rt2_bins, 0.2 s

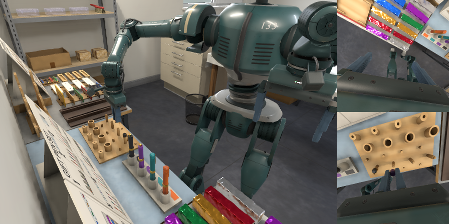R 354 -391 878, 1 0 -100, -30 -95 0, 15. L 371 200 1101, 0 0 -100, 0 -100 0, 110. Base. Camera 837 224 1355, -70 -51 -51, -60 80 2

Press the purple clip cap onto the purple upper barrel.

0 134 141 160 128 128 128 255 128 128 128 128 128 128 0 128 128 128
